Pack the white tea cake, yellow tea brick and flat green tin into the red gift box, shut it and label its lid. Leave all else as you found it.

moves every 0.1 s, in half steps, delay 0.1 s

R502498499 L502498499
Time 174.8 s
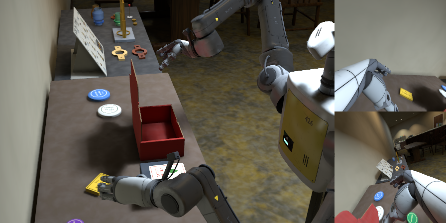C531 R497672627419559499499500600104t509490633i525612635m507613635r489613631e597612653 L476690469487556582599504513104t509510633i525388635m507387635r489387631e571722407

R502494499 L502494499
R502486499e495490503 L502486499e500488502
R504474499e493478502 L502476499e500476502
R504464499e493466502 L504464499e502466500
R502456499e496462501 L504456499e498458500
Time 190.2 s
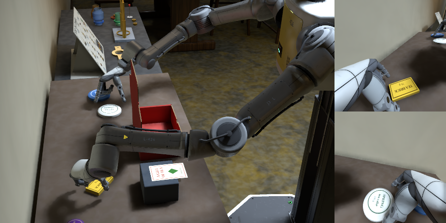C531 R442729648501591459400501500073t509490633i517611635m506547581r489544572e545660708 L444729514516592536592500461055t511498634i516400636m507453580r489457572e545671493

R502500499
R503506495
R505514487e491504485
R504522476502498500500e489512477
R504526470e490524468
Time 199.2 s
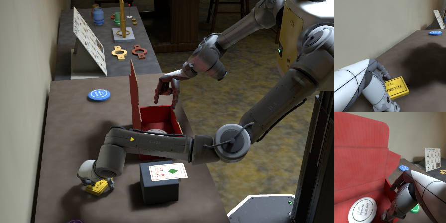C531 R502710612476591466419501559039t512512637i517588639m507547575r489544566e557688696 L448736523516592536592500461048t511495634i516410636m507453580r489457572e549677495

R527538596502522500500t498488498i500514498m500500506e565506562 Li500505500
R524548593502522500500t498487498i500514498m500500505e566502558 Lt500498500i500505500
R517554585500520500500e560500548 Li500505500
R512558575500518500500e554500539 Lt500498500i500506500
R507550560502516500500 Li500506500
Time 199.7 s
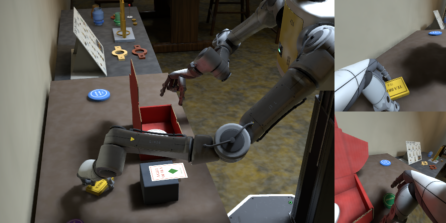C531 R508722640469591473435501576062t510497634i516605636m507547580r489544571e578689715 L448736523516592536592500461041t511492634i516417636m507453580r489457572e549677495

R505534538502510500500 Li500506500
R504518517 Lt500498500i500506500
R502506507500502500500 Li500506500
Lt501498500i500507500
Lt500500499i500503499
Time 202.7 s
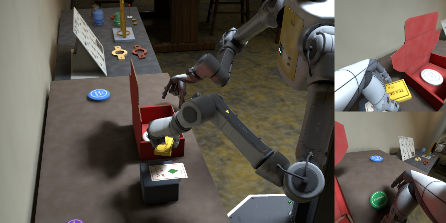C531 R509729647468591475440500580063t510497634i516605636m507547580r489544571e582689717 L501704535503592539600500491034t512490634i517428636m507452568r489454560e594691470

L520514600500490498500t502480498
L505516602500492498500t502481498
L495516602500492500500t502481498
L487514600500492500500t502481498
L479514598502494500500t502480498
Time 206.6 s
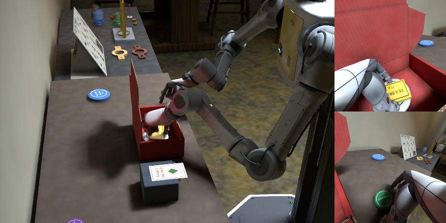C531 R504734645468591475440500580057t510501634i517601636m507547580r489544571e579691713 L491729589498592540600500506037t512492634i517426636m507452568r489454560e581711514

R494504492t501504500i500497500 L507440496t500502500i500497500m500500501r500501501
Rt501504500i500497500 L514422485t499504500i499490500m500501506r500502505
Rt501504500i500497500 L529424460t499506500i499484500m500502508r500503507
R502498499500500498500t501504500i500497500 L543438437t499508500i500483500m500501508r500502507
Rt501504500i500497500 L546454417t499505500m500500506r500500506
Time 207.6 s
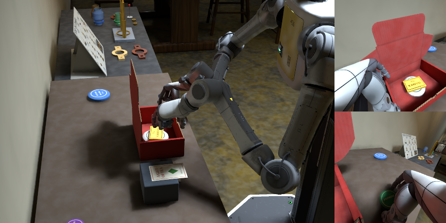C531 R502736643469592475440501580040t512513634i517592636m507547580r489544571e577692711 L505705560497592540600500506054t510499634i516405635m507453580r489457571e589705491

Ri499496500 L517484395
Ri499496500 L512482396t501497500
Rt500501500i500496500 L507482401
Rt499498500i500499500 L504482410t501497500
Rt500505499i501493499m500500499r500500499 L503486433498500500500t500498500
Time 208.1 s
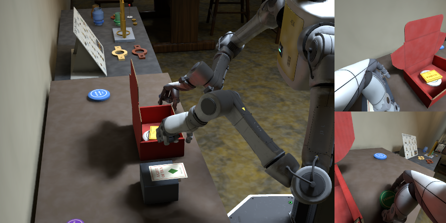C531 R502736643469592475440501580035t513515634i516587636m507547580r489544571e577692711 L509700529498592540600500506050t511495634i516405635m507453580r489457571e604694469

Rt500513498i501487498m500500497r500500497 L502490459
Rt501516498i502484497m500500496 L503494482
Rt501516498r500500497
Rt501518498i502483498m500500497r500500497
Rt501518498m500500497r500500497
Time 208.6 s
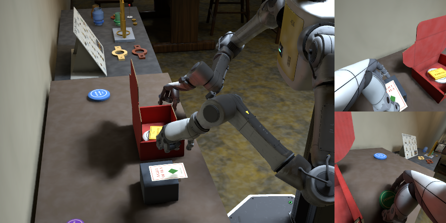C531 R502736643469592476440501580033t513516634i517584635m507547576r489544568e577692711 L509699521498592539600500505048t511493634i516405635m507453580r489457571e607691466

Rt501518498m500500497r500501497
Rt501518497i501483497m500500497r500501497
Rt501518497m500500497r500501497 L501498504
R501500502t501518497m500500497r500501497
Rt501518497m500501497
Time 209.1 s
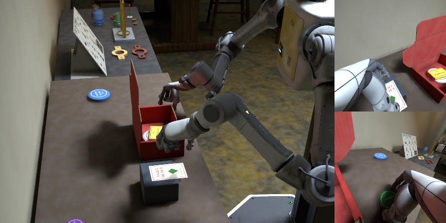C531 R502736643469592475440501580033t513516634i517584635m507547571r489545563e577692711 L509699521498592539600500506048t511493634i516405635m507453580r489457571e606691466

Rt501518497r500501498 L501500502
Rt501518497m500501499r500501499
Rt501518497m500501499 L502498500
R500492500500498502500t502518497
R497478497500494502500t502518497
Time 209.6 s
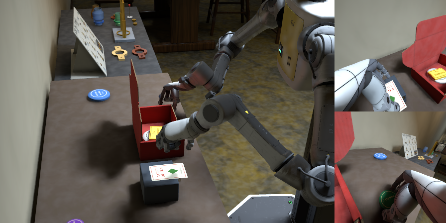C531 R502736643469592475440501580034t513516634i517584635m507548568r489546560e577692711 L509699522498592539600500506048t511493634i516405635m507453580r489457571e606691466

R494454492500486500500t502518497
R489426485500476500500t502518497e470460521
R487412478500468500500t502518497e461448525
R487416472500464500500t502518497e462448521
R486430459500462500500t502518498e460454510
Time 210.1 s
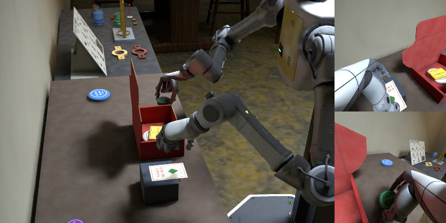C531 R500722639473592470427500568034t513516634i517584635m507549568r489546560e572684715 L509699522498592539600500506048t511493634i516405635m507453580r489457571e606691466

R485446445500462500500t502518498e458464495
R486466426500464500500e454480478
R486482410498466500500e448494460
R487496398498470500500e446504445
R488506394500474500500e449512433
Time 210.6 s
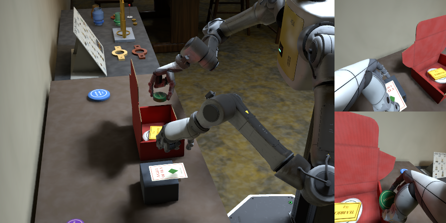C531 R496710621485592463408501539034t513516634i517584635m507549568r489546560e559677712 L509699522498592539600500506048t511493634i516405635m507453580r489457571e606691466

R489510396500478502500e456514429
R492514401498482501500e461514428
R496514418498486500500
R497508446498490500500
R499504471
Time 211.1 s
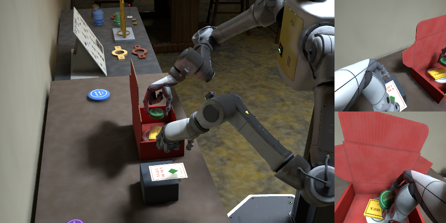C531 R493713592493592461402501519034t513516634i517584635m507549568r489546560e547680691 L509699521498592539600500506048t511493634i516405635m507453580r489457571e606691466

R501502490
hold
hold
hold
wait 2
R501496504
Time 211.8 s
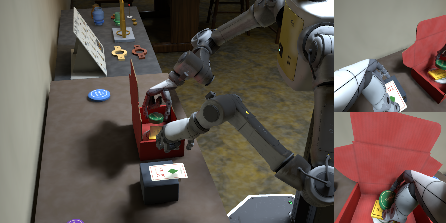C531 R493714590493592460402501518034t513516634i517584635m507549568r489546560e546681690 L509699521498592539600500506048t511493634i516405635m507453580r489457571e606691466

hold
hold
hold
R504514501
R504530501
R501546502500498502500
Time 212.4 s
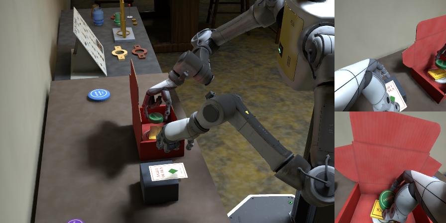C531 R493715590493592461402501518034t513516634i517584635m507549568r489546560e547681690 L509699521498592539600500506048t511493634i516405635m507453580r489457571e606691466

R501554502e516518500
R501544502
R501526502
R502512500
hold
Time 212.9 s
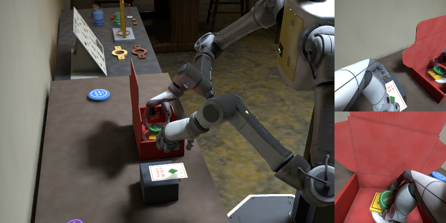C531 R493726590493592460402500517034t513516634i517584635m507549568r489546560e551686690 L509699521498592539600500506048t511493634i516405635m507453580r489457571e606691466

hold
Rt502514498i500488498 L500502516502496500500t500499500i500503500
R501498502t501505500i500496500 L497508534505490503500t501495500i500506500
R501496502t500499500i501500500 L493516558507482504500t501492500i500509500
R501492502i501500500 L491524582511474505500t502490500i500510500
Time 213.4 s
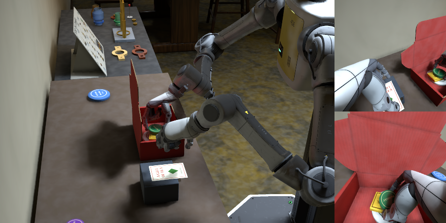C531 R493727590493592460402500517035t513515634i516585636m507549568r489546560e551686690 L508700526495591542599501511043t512490634i516409635m507453580r489457571e605697473

R502482500t500499500i500501500 L488528596513470505500t502490500i500511500
R503468503500500502500 L489530600515468506500t502491500i500511500
R509444504504498507500t500497500i500503500e484478506 L489530598515468508500t501493500i500511500
R519420507509496515500t499494500i500507500m500499504r500499504e477470509 L491526593513472507500t501493500i500511500
R524406510512494524500t499492500i500510500m500498508r500497507e477466509 L493518568509480504500t501492500i500511500
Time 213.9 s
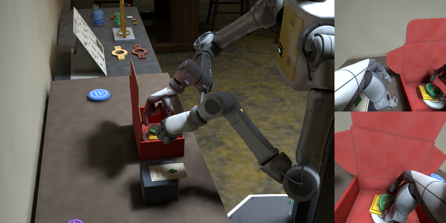C531 R494717591490592462401496516039t512512634i517587636m507549568r489546560e548682691 L503708552477584549592502539021t514477634i516426635m507453580r489457571e604715503

R528402513515494529500t499492500i500509500m500498508r500497507e477466509 L497512543505486503500t501491500i500504500
R526398513517494529500m500500507r500499506e472460505 L499506518t501490500i500504500
R521398514518492527500m500501505r500500504e470456503 Lt500498499i501505499m500500499
R514398512516492527500e469452500 Lt500502500i500501500m499500500
R503398511515492529500e467446500 Lt500500501i500499500
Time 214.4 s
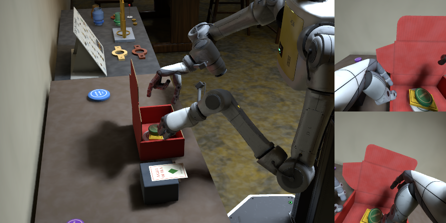C531 R499693595470591473405471509052t511504634i517598636m507547578r489544570e542673693 L502710561471582550588503547005t516466634i517436635m507453580r489457571e605717511

R489400510517492529500m500500501r500500501e465438499 Lt500497501
R473406508517494529500e468436504 L502498500t501496500
R453416505515494529500e474436506 Lt501494498i501506498m501500499
R438426501515492529500e480440507 Lt500499500i500500501m501500500
R428444498514494524500e484450506 Lt500496499i500502499m500500499
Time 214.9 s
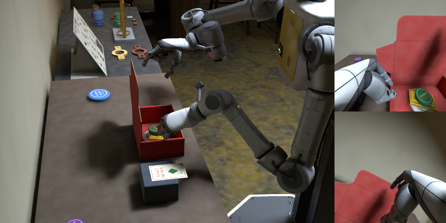C531 R490664598445582484417444495053t511503634i517598636m507547580r489544571e533654693 L502711561471582550588503547001t516462634i518438634m507453580r489457571e605717510

R427460496511496521500e488462505 Lt501492498i501506498m500500497r500499497
R443476496506496516500 Lt500501500i500498500m499500500r500500501
R466488497504496509500 Lt499504501i499495502m500500501r500500501
R485494500
R498498501500500502500
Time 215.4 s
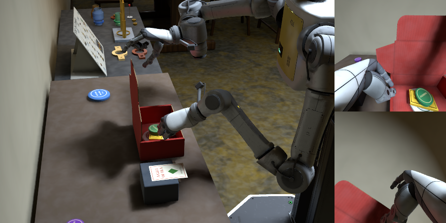C531 R475657597435575488426434487053t511503634i517598636m507547580r489544571e531648694 L502711561471582550588503547000t517461633i518437635m506453580r489457571e605717510

hold
R502500499
hold
hold
R502498499
R503498497 L502498499
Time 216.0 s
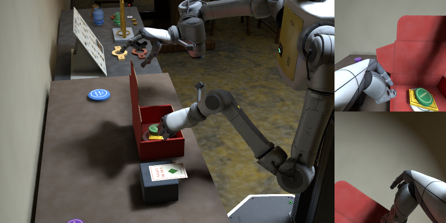C531 R474656597434574488427433487053t511503634i517598636m507547580r489544571e531648694 L502711561471582550588503547003t516463634i517435636m507453580r489457571e605717510

hold
hold
hold
R504508501t500502500i499497500 L502508500
R503520503t501504500i500495500 L502520499
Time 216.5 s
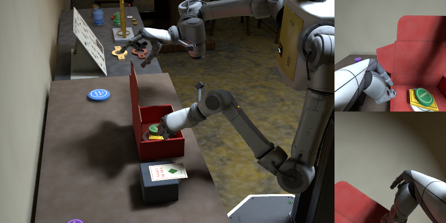C531 R474657596434574488427433487053t511503634i517598636m507547580r489544571e531648693 L502711560471582550588503547003t516463634i517435636m507453580r489457571e605717510

R501532502 L502524499500498498500
R502540500t501504500i500496500e508520502 L504524499
R502536500t501504500i500495500 L502520500
R502524500 L502514500
R502512500t501503500i500495500 L502508500
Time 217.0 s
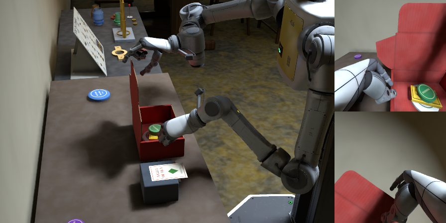C531 R474666597434574488427433487043t512509634i517590636m507547580r489544571e533653694 L502717560472582550588502547003t516463634i517435636m507453580r489457571e608718511

Rt501503500i500495500
Ri500495500
Rt501503500i500495500
Ri500495500 Lt500502501
Rt501503500i500495500
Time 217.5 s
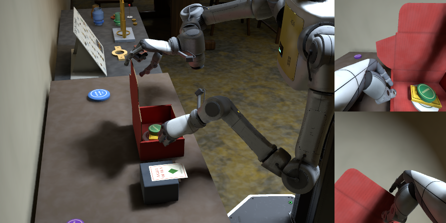C531 R474667597434574488427433487035t512513634i517582636m507547580r489544571e533654694 L502717560472582550588502547003t516463634i517435636m507453580r489457571e609718511

Ri500495500
Rt501503500i500495500
Rt501504500i500495500
Rt501504500i500494500
Rt501505500i500494500 Lt500503501
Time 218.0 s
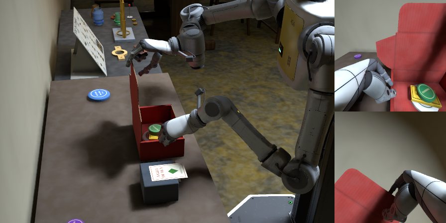C531 R474667597434574488427433487027t513518634i517575636m507547580r489544571e533654694 L502717560472582550588502547003t516463634i517435636m507453580r489457571e609718511

Rt501504500i500494500
Rt501504500i500494500
Rt501504500i500494500
Rt500504501i500494500 Lt499503501
Rt501504501i501494500
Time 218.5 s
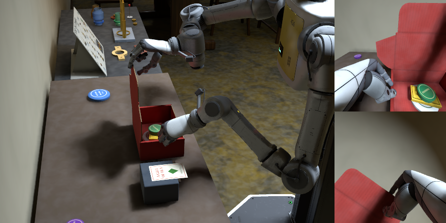C531 R474667597434574488427433487016t514524634i517565636m507547580r489544571e533654694 L502717560472582550588502547003t516463634i517435636m507453580r489457571e609718511

Rt501505500i501493500 Lt499504501
Rt501507500i501493500
Rt501507499i500494499
Rt501506500i500499499
Rt500505499i501493498
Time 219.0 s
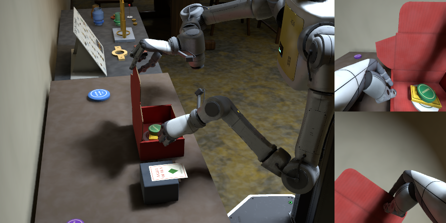C531 R474667597434574488427433487005t515531635i517558636m507547580r489544571e533654694 L502717560472582550588502547003t516463634i517435636m507453580r489457571e609718511

Rt501511497i502487496m500500497r500500497
Rt501516495i503481493
R502500499t501518494m500500496r500500497 Lt499505501
R510502501499500506500t502519494m500500497r500500497
R520504501499500510500t501519494i502488495m500500497r500500497
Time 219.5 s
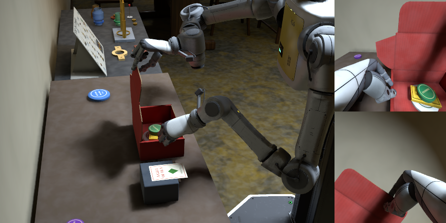C531 R475667597434574488427433487001t516532634i518552634m507547576r489544568e533654694 L502717560472582550588502547003t516463634i517435636m507453580r489457571e609718511

R530506504498500516500t501518494m500500497r500500497
R538510506496500522500t501518494m500500497r500501497e516528508
R542512505495500526500t501518494m500500497r500501497e518532509
R542514505497500526500t501517495m500500497r500501497e519536505
R540520506497500528500t501517495m500500497e521536505
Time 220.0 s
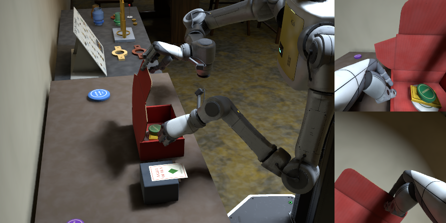C531 R483668599422561486439421490000t516534634i518552635m507548572r489545563e537660696 L502717560472582550588502547003t516463634i517435636m507453580r489457571e609718511

R538524506494500531500t501517495m500500497r500501498
R536528505495500534500t501516495m500501498 Lt499506501
R534534505495500534500t501516495r500502499
R528536503494500531500t501515495m500501499
R522538502495500528500t500513496e514526493
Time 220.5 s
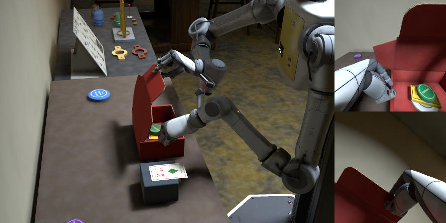C531 R494674601407534484467406495000t517538633i518553635m507549568r489547560e545673697 L502717560472582550588502547003t516463634i517435636m507453580r489457571e608718511

R513542499498498522500t500511496i503487494
R503546497500498515500t500509497i503485494
R493548496500500508500t499506498
R487546493499500504500t499505498i496483492 Lt499506501
R484538492t500509497i493484492 L502506499
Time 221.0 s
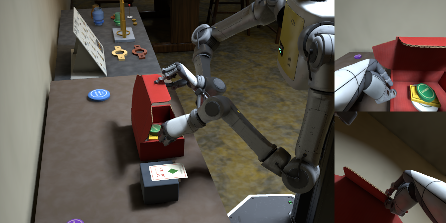C531 R494683601404521483480402497000t517538633i528553635m507549568r489547560e547678695 L502717560471582550588502547003t516463634i517435636m507453580r489457571e609718511

R485530494t501511496e496504491 Lt499506501
R490520499t501510497i502482493
hold
R495510503t501509497
hold
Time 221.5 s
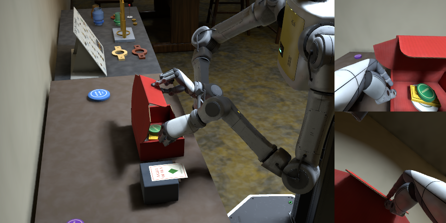C531 R493687599403519482481402497000t517538633i517559637m507549568r489547560e547679693 L502717560471582550588502547003t516463634i517435636m507453580r489457571e609718511

Lt499506502
Rt501508498i504479492 L500500500500500500500i500500499
hold
Rt500508497 Lt499506501
Rt501510497 Li500500501
Rt500510497 Lt500502500
